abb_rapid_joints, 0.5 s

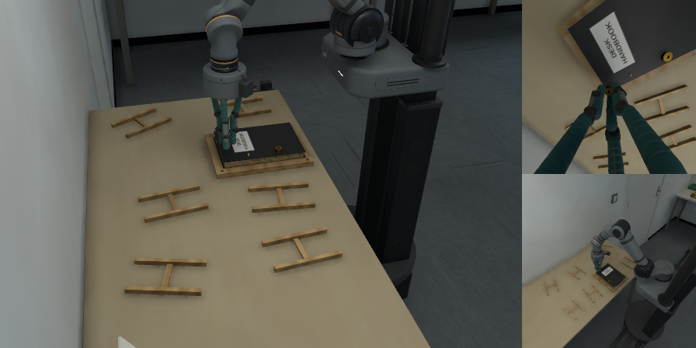R joints -59 47 34 109 -11 42 -101, 492 211 83, 1 0 -100, -98 -22 -1, 16. Torso joints 749. Base. Camera 686 1379 814, -19 -79 -58, -97 24 0
MoveAbsJ [-59.2,46.9,34.0,109.3,-11.1,42.1,-101.0], vmax, fine, tool0;
g_MoveTo 15.9;
Set_torso [749.0];
Set_base [0.0,0.0,0.0];

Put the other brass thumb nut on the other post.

MoveAbsJ [-57.3,39.3,29.1,125.3,-8.1,29.8,-151.3], vmax, fine, tool0;
g_MoveTo 7.2;
Set_base [0.0,-0.1,0.0];
